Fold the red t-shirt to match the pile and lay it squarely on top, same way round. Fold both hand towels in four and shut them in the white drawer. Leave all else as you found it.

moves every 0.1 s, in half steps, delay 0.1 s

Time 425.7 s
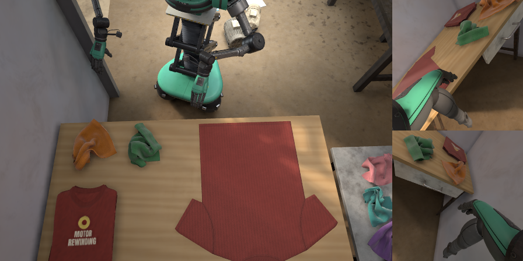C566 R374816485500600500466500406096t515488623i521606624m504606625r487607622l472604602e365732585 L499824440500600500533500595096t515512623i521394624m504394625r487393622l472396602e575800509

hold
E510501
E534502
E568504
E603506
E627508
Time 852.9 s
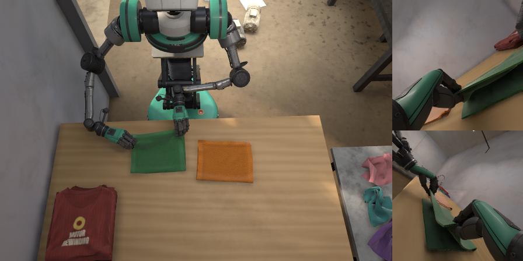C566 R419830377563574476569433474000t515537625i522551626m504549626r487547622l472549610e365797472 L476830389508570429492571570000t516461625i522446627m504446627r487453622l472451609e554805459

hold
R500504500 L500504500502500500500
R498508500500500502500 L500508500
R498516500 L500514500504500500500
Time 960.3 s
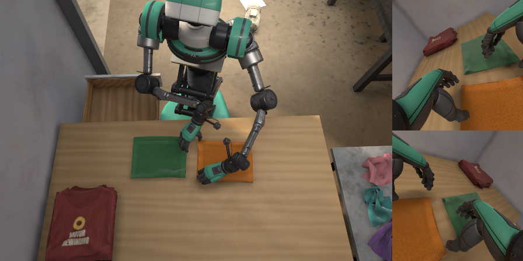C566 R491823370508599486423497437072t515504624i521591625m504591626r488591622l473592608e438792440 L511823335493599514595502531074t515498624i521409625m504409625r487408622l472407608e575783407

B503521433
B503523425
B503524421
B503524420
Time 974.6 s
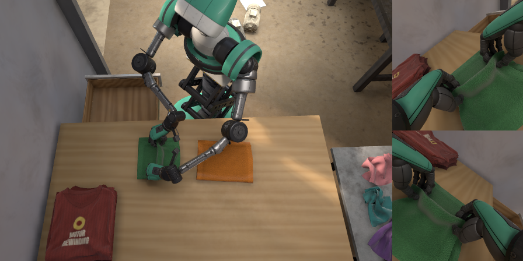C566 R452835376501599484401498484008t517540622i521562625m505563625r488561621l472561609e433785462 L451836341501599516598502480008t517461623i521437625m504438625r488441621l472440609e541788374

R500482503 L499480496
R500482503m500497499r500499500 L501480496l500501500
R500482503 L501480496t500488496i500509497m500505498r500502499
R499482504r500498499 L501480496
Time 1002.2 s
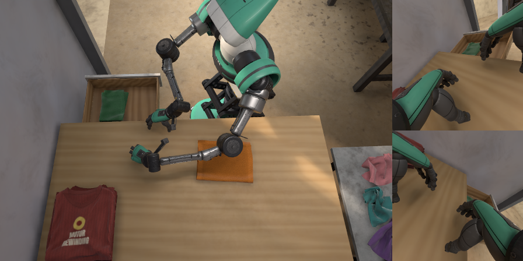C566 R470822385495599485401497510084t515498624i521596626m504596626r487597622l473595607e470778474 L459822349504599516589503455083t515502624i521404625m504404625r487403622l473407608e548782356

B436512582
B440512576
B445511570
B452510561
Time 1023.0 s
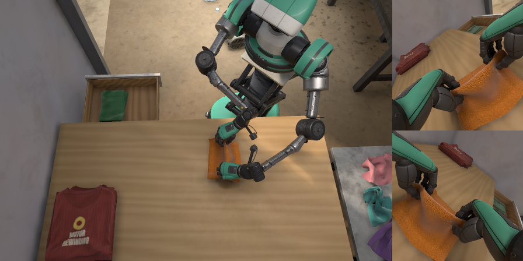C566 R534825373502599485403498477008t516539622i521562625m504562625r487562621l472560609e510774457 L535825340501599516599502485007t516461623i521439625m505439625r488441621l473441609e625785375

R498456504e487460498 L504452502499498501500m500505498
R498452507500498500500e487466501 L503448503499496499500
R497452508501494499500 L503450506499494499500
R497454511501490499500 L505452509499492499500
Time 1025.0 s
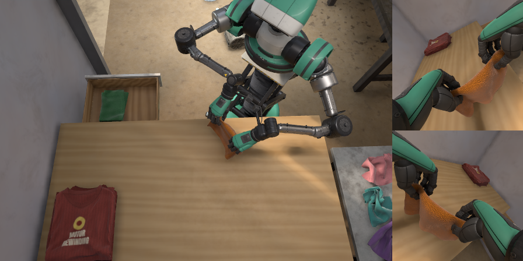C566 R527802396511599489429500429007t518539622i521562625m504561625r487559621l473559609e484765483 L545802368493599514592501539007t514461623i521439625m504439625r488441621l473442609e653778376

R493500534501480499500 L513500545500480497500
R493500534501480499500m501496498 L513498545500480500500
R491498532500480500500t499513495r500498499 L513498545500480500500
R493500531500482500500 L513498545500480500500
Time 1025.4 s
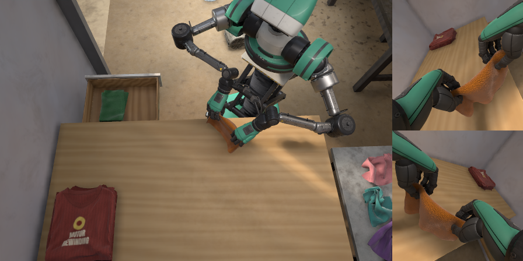C566 R526803401513599490438500421007t518539622i521562625m504561625r487558621l473559609e480765492 L547802376492599513586500550007t514461623i521439625m504439625r488441621l473442609e655778376

R493500528500484500500 L511500542499484499500
R493500522500488500500 L508500533499488499500
R495500515500492500500 L505500520500492500500
hold
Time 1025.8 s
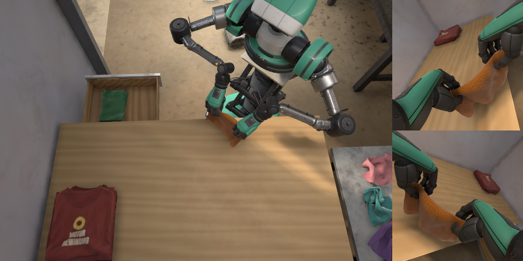C566 R525802406513599491447500415007t519540622i521562625m504561624r487557621l473559609e478765499 L549802383491599512581500559007t514461623i521439625m505439625r488441621l473442609e655778377

L503500500
hold
hold
hold
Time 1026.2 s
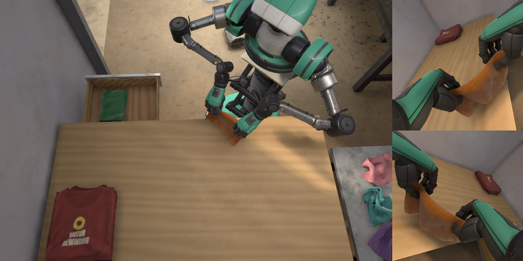C566 R525803407513599492448500415007t519540622i521562625m504561624r487557621l473559609e478765499 L549802384490599512580500560007t514461623i521439625m505439625r488441621l473442609e655778377

B500500499
B502500494
B507499483
B512498470
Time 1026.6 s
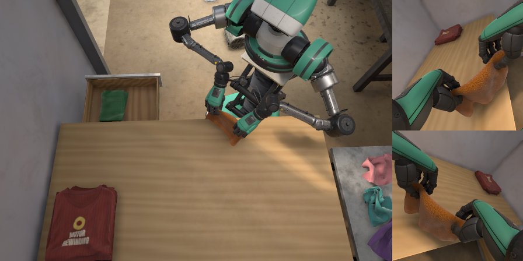C566 R524802408513599491447500415007t519540622i521562625m505561624r487557621l473559609e478765501 L548802384490599512581501559007t514461623i521439625m505439625r488441621l473442609e652778375

L497500497 B517497458
B521496448
B525495438
B527494430
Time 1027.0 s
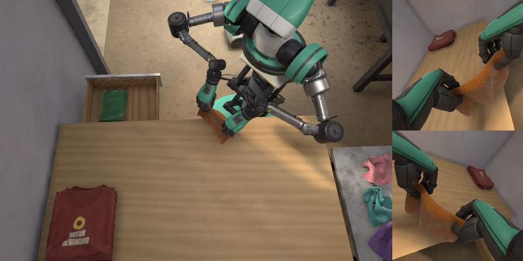C566 R506803414512599490435500424007t518540622i521562625m505561624r487557621l473559609e474765512 L527802388492599514589500547007t514461623i521439625m504439625r488441621l473442609e630778364

B530493423
B532492419
B533492415
B533492414
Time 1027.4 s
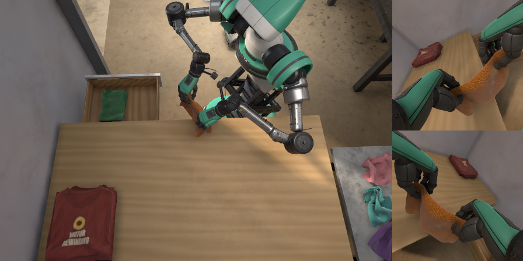C566 R481803429509599487420500440007t518540622i521562625m505561625r487557621l473559609e472765532 L496802399496599515597500526007t515461623i521439625m504439625r488441621l473442609e591778353

B533493415
B532493418
B530493423
R500498500 B528494429
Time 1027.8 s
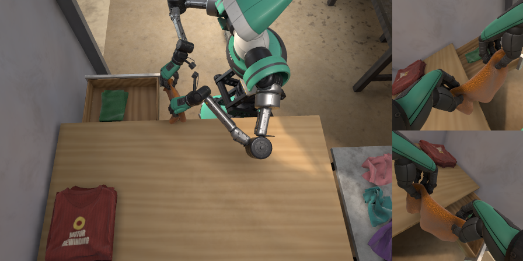C566 R460803450506599485409500459007t517540622i521562625m505561625r487557621l473559609e474765553 L467802417499599516600500503007t516461623i521439625m504439625r488441621l473442609e549778351

B525495437
B521496446
B517496457
B512498469
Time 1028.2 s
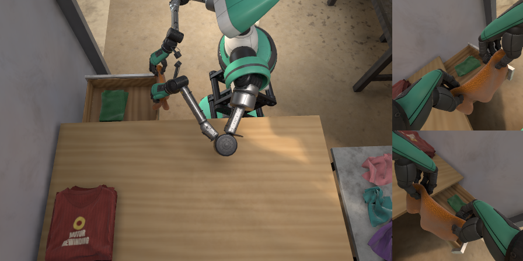C566 R449803465504599485404500473007t517540622i521562625m505561625r487557621l473559609e478765566 L451802432502599516599500489007t516461623i521439625m504439625r488441621l473442609e521778355

B507499481
hold
hold
hold
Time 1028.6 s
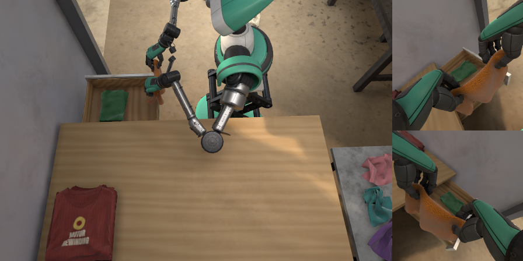C566 R446803471503599484403500478007t517540622i521562625m505561625r487557621l473559609e480765568 L447802437502599515599500484007t516461623i521439625m504439625r488441621l473442609e516778357

hold
hold
hold
hold
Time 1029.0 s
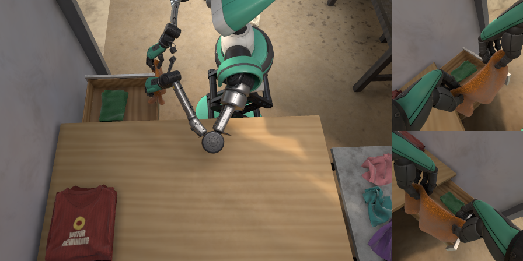C566 R446803471503599485403500478007t517540622i521562625m505561625r487557621l473559609e480765568 L447802437502599515599500484007t516461623i521439625m504439625r488441621l473442609e516778357

hold
hold
hold
hold
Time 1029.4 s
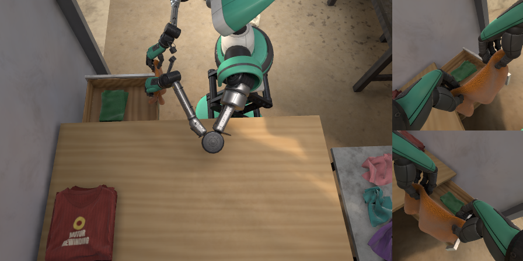C566 R446802471503599485403500478007t517540622i521562625m505561625r487557621l473559609e480765568 L447802437502599515599500484007t516461623i521439625m504439625r488441621l473442609e516778357

hold
hold
hold
hold
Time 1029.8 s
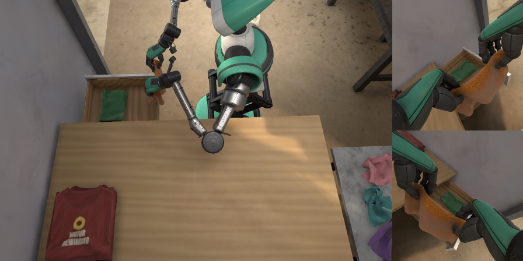C566 R446803471503599485403500478007t517540622i521562625m505561625r487557621l473559609e480765568 L447802437502599515599500484007t516461623i521439625m504439625r488441621l473442609e516778357

hold
hold
hold
hold
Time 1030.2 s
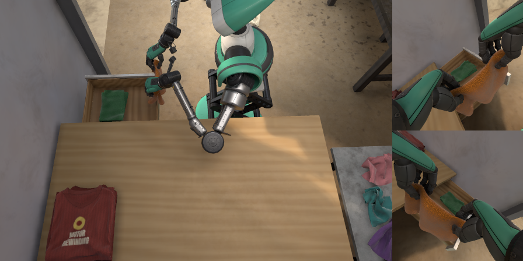C566 R446803471503599485403500478007t517540622i521562625m505561625r487557621l473559609e480765568 L447802437502599515599500484007t516461623i521439625m504439625r488441621l473442609e516778357

hold
hold
hold
hold
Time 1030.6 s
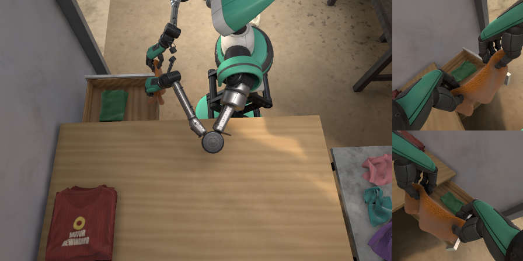C566 R446803471503599485403500478007t517540622i521562625m505561625r487557621l473559609e480765568 L447802437502599515599500484007t516461623i521439625m504439625r488441621l473442609e516778357

hold
R506504500 L506504500
R512508500500500498500 L514510501500500498500
R520516499502500496500 L522518501500502496500
R524522499502500496500 L528522499498502496500
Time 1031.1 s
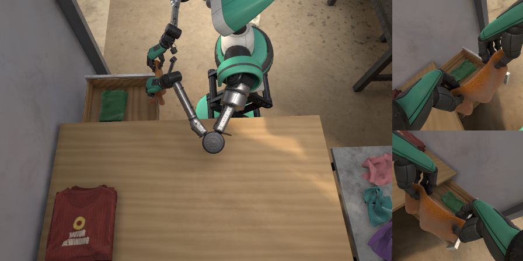C566 R448804471504599485403501478007t517540622i521562625m505561625r487557621l473559609e480766568 L449804437503599516599499484007t516461623i521439625m504439625r488441621l473442609e517778356

R528528499502498496500 L528528499498500494500
R526530499500498494500 L528528501
R522530501500498494500 L524532501500500494500
R520532501500498494500 L520532501
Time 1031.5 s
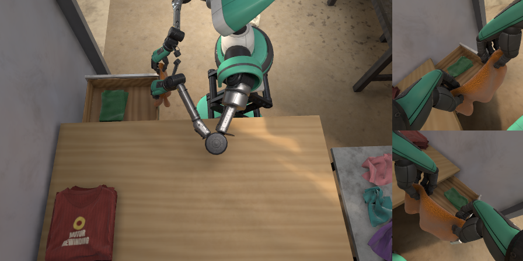C566 R453810470508599486403504476007t517540622i521562625m505561625r487557621l473559609e480769568 L455810437506599515599496484007t516461623i521439625m504439625r488441621l473442609e521778355

R518536501 L518536501498500494500
R516538501502500496500 L516536501
R512538500502500496500 L514538501498500494500
R510538500502500494500 L510538500
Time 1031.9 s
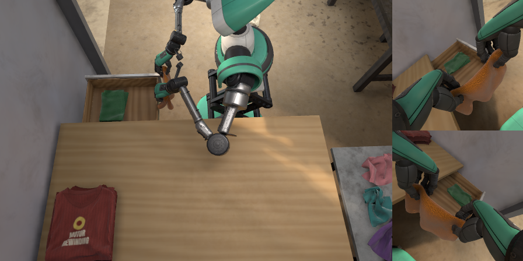C566 R457818470511599487403508476007t517540622i521562625m505561625r487557621l473559609e481773569 L458817438510599514598493484007t516461623i521439625m504440625r488441621l473442609e523780354

R508538500e504510500 L508538500500500494500
R504538500500498496500e504510500 L504538500500500496500
R494536500500498496500e502508498 L494536500500502494500
R482534499500500494500 L484536499
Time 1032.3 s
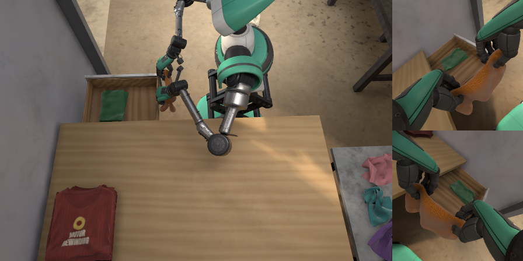C566 R458825470514598487404511475007t517539622i521562625m505561625r487557621l473559609e482775568 L459825438513598514598489483007t516461623i521439625m504440625r488441621l473442609e524782355

R474530499500500494500 L472528499498500496500i500510497
R468526499 L468526499498500496500
R468524499502500496500 L468524499
R466522499 L468524499500500496500
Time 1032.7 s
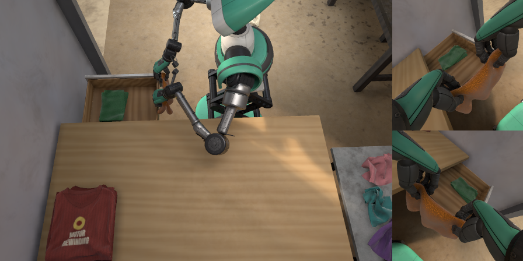C566 R452831470517598488404514475007t517539622i521562625m505561624r487557621l473559609e482776567 L453831437516598513598486483007t516462623i521440625m504440625r488441621l473442609e521786358

R468522499500498498500 L466522499
R466524499500498498500 L466522499500500498500
R466524499500500496500 L468524499498502498500
R468524497 L468524499
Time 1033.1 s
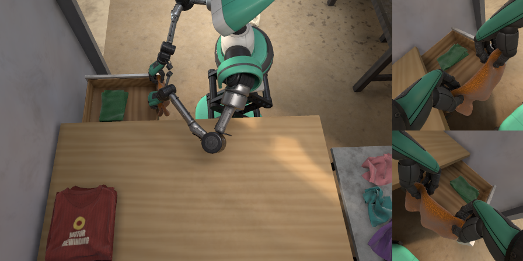C566 R445837470520597489405517475007t517539623i521561625m505561624r487557621l473559609e481778565 L446837437519597512597483482007t516462623i521440625m504440625r488441621l473442609e517789361

R468522497500500498500 L466524499500500498500
R468522499 L466524499500500498500
R466522499500500498500 L466522499500500498500
R466522499500500498500e491500484 L466522499500500498500
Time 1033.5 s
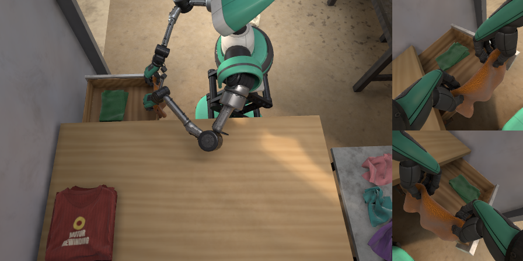C566 R439841470521597489405518474007t517539623i521561625m505561624r487557621l473559609e480780562 L440841437520597512597482482007t516462623i521440625m504440625r488441621l473442609e514792365

R466522499 L468522499500500498500
R466522499502500498500 L468524499500500498500
R466524499 L466522499
R466524499500500498500 L466522499500500498500
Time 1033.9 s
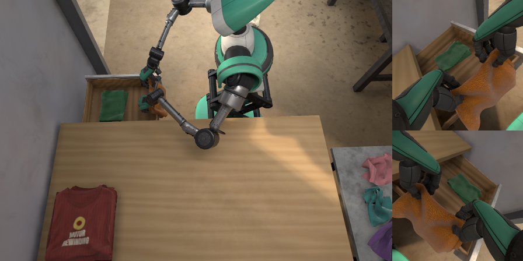C566 R432846469523597490405520474007t517539622i521561625m505561624r487557621l473559609e478780558 L434846437522597513596480482007t516462623i521440625m504440625r488441621l473442609e510794368

R468524499 L468524499e479502519
R468524499500500498500 L468526499498500498500
R468524499 L468526499
R470528497 L470528499500500498500
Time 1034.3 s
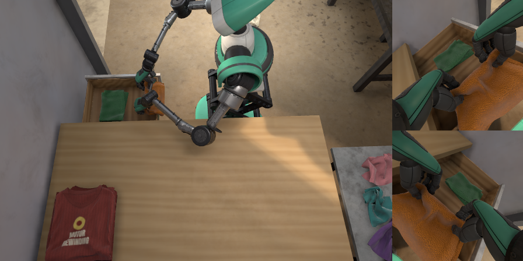C566 R425852469525596490406522474007t517539623i521561625m505561624r487557621l473559609e477782554 L427852436524596512596479482007t516462623i521440625m504440625r488441621l473442609e506795373

R470528497500500500500 L470528499
R472528499 L472526499
R478522499500500498500 L478522499500500500500
R486516499 L486516499
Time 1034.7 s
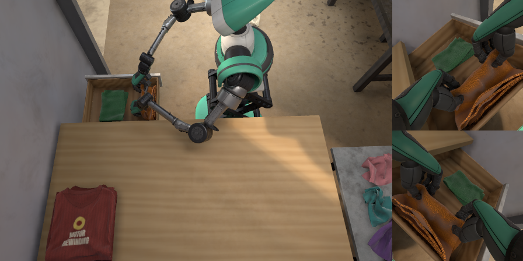C566 R420857469526596490406523474007t517539623i521561625m505561624r487557621l473559609e477784550 L421857436525596512596478482007t516462623i521440625m504440625r488441621l473442609e503797377

R492508500 L494508500
L498504500
hold
hold
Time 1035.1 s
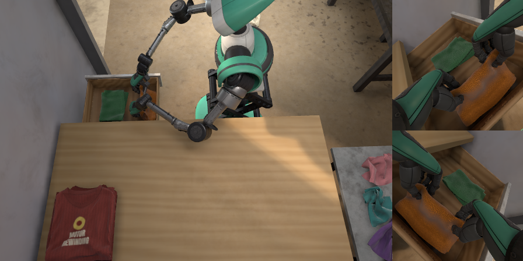C566 R420858469526596490406523474007t517539623i521561625m505561624r487557621l473559609e477784549 L421858436524596512596478482007t516462623i521440625m504440625r488441621l473442609e503797378

hold
R496500500 L496498500
R490500500 L490500500498500498500
R484502497 L484502499
R478504497 L480506499
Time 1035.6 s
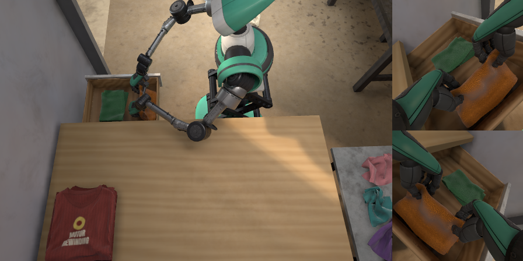C566 R418858469526596490406523474007t517539623i521561625m505561624r487557621l473559609e476784547 L419858436525596511596477482007t516462623i521440625m504440625r488441621l473442609e501797379

R476506497 L476508499500500498500
R476508499502500498500 L476508499
R478510499 L478508499
R478510497 L480510499
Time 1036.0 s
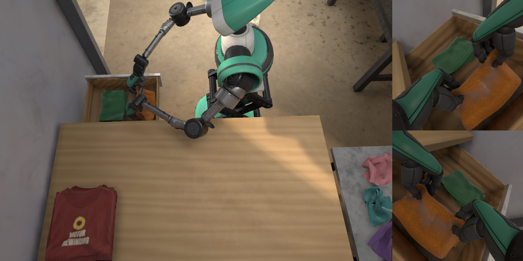C566 R413860468527596491406524474007t517539623i521561625m505561624r487557621l473559609e476785543 L415860436526596511595476482007t516462623i521440625m504440625r488441621l473442609e498797383

R480512497 L480512499500500498500
R482514499500500498500 L480514499
R482516499 L480516499
R482516499 L482518499
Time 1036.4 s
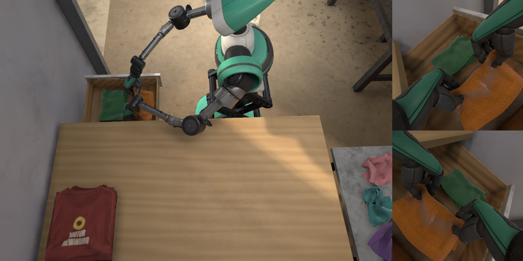C566 R409863468528596491407525474007t517539623i521561625m505561624r487557621l473559609e475786538 L411863435527596511595475482007t516462623i521440625m504440625r488441621l473442609e495797387

R482518497 L484518499498500500500
R482518499500500500500 L484518501498500498500
R482516499500500498500 L484518499
R482516499 L484518499
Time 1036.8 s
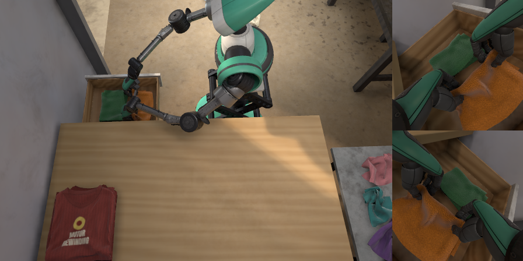C566 R406867468529595491407526474007t517539623i521561625m505561624r487557621l473559609e475787532 L407867435528595511595474482007t516462623i521440625m504440625r488441621l473442609e493797392

R484518499 L484518499
R486518497 L484518501500500498500
R488514500502500500500 L488514500
R492512500 L492510500
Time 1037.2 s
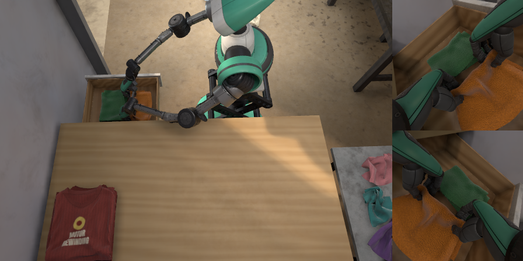C566 R403870468529595492407526474007t517539623i521561625m505561624r487557621l473559609e476787525 L404870435530595511594473482007t516462623i521440625m504440625r488441621l473442609e490797396

L496506500
L500504500
R498500502500500500500
hold
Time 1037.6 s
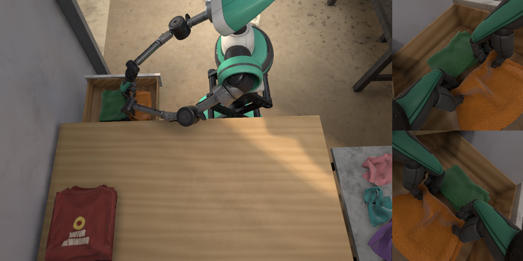C566 R403871468529595492407527474007t517539623i521561625m505561624r487557621l473559609e476788523 L404871435529595511595473482007t516462623i521440625m504439625r488441621l473442609e490797397

hold
hold
R500498500500498498500 L498502500500502500500
R496496500
R494496500t500509497i500493498m500497499r500501500l500501500 L496502500t500489496i499507498m500504499r500499500l500499500
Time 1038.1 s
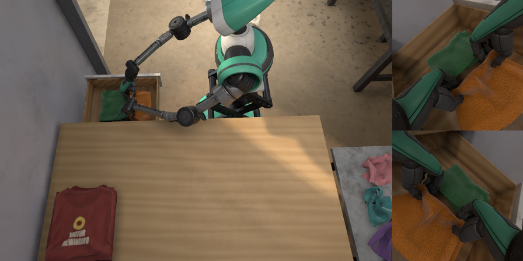C566 R403871468530595492408527473007t517539623i521561625m505561624r487557621l473559609e476787522 L404871435529595510594473481007t516461623i521440625m504439625r488441621l473442609e489797398

R494496500498500500500t499498500i500499499m499501500r500505501l499505500 L496502498t499499499i500502499m500500499r500497501l500495500
Rt498491502i500503501m499504501r500508501l500507500 L494500498t499509501i500496500m500496500r500494501l499491500
R496498500t498491502m500503501r500506501l500506500 Lt499507501i500498500m500499500r500497501l500494500
R496498500t499488501i500506500m500506500r500506500l500507500 L496496500502500500500t498512501i500493500m500494500r500493500l500492500
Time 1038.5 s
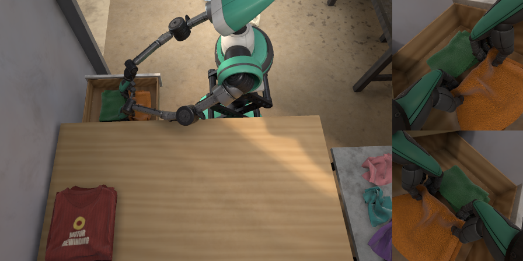C566 R402871468531595491408527473016t516533624i521564625m504564625r487564622l473565609e476787521 L403871435530595510594473481015t516467624i521437625m504437625r488437622l472436609e489796399

R494498500t499495500i500502500m500501500r500502500l500502500 L494496500t499507500i500497500m500498500r500497500l500497500
R494496500t500494500i500506500m500505500r500506500l500506500 L494496500500500500500t499510500i500494500m500493500r500493500l500493500
Rt500499500i500502500m500502500r500502500l500502500 L494496500t500501500i500499500m500498500r500498500l500498500
R496496502t500495500i500506500m500506500r500506500l500507500 Lt500504500i500494500m500494500r500494500l500494500
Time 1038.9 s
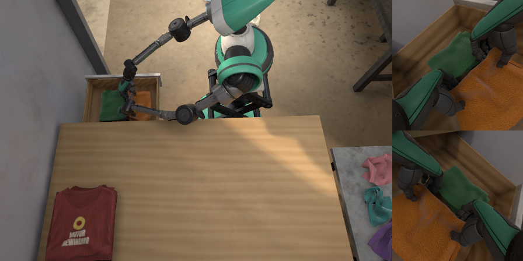C566 R400870468531595492408527473030t515524625i521569626m504569625r487569622l473571610e476786518 L402871435530595511594472481031t514477624i521431625m504431625r488431622l472429609e488796400

R496498502t500499500i500501500m500502500r500502500l500502500 L496496500t501501500i500497500m500497500r500497500l500497500
R494496500t500494500i500505500m500506500r500506500l500506500 L496498500t501505500i500494500m500494500r500494500l500494500
Ri500504500 L496498498t500504500
L498498500
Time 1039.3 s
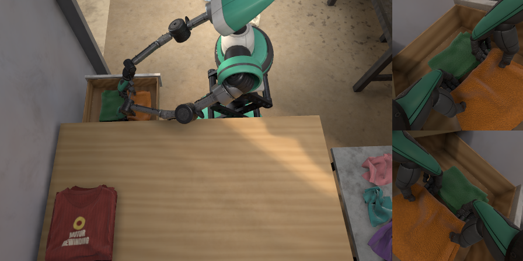C566 R400870468531595491408527473039t515520625i521574626m504574625r487575622l472577610e476786516 L401870434530595511594473481039t515480624i521426625m504426625r488425622l472423609e487795401

hold
hold
hold
R496494502l500501500 L496494498t500501500i500499500m500499500r500499500l500499500
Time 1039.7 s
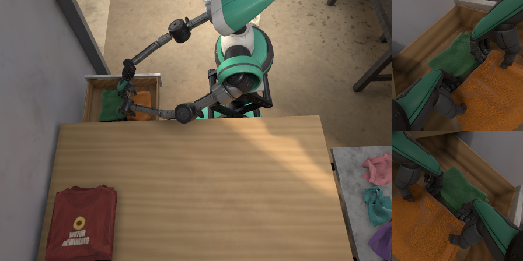C566 R399870468531595492408527473043t515518625i521576626m504576625r487576622l472578610e476786516 L401870434530595511594473481043t515482624i521424625m504424625r488424622l472422609e487795401

R492488502500502500500t500499500i500501500m500501500r500501500 L494488498500500502500
R492478502500502502500 L492478498t500501500i500499500l500499500
R496472502500500504500t500498500i500501500m500501500r500502500l500501500 L496472498502498504500t500501500i500499500m500499500r500498500l500499500
R498468504500500506500i500501500m500501500 L498466498502498504500t500501500
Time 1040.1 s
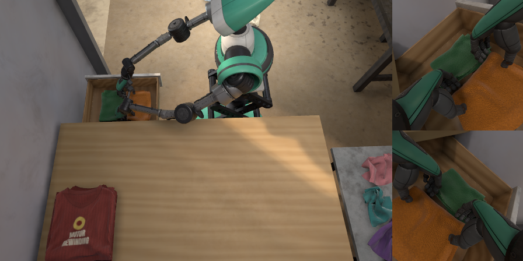C566 R398866468529595491407526474045t515517625i521577626m504577625r487578622l472579610e475785519 L399866434528595511595474481045t515483624i521423625m504423625r488423622l472421609e487794399

R502468504i500501500m500501500l500502500e488488550 L502466498500500506500t500502500i500499500m500499500l500499500
R504466502498502504500i500501500m500501500e490486548 L502466498500500506500i500499500m500499500
R506466504498502506500t500499500i500501500m500501500r500501500 L504468496502498506500i500499500m500499500r500499500l500499500
R506466502498500506500 L506466498502498506500i500499500
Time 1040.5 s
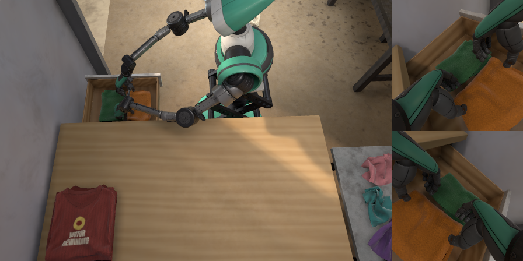C566 R398859469525596490406521474048t514515625i521578626m504578625r487579622l472581610e473783529 L399859434523596512596479482048t515485624i521422625m504422625r488421622l472419610e489794394

R508468504500500506500i500501500m500501500 L508466498502500506500t500501500i500499500m500499500l500499500e509492468
R508466504498500506500 L508466498500500506500
R508466504498502506500t501499500i500501500m500501500r500501500l500501500 L506466498502498506500t500501500i500499500m500499500r500499500l500499500
R508468504498502506500 L508468500502498506500
